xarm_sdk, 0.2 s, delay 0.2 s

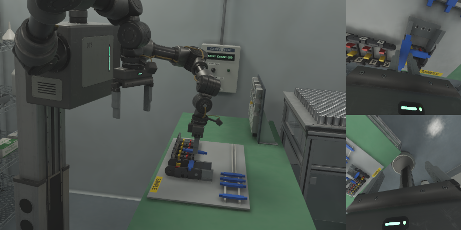R 390 -260 408, 0 0 -100, -33 -94 0, 110. L 428 324 108, -6 -2 -100, 21 -98 0, 21. Base. Camera 839 -1237 687, -31 92 -26, 94 33 6
right.set_servo_cartesian([390.5, -260.1, 408.1, -179.7, -0.1, -19.5])
right.set_gripper_position(850)
left.set_servo_cartesian([428.4, 324.0, 108.4, 179.7, 3.4, 11.8])
left.set_gripper_position(160)
base.move(0.0, 0.0, 0.0)

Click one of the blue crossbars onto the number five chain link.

right.set_servo_cartesian([390.4, -260.3, 408.2, -179.8, -0.2, -19.5])
left.set_servo_cartesian([359.6, 377.4, 92.4, 180.0, 4.7, 12.1])
left.set_gripper_position(0)
base.move(0.2, 0.0, 0.0)
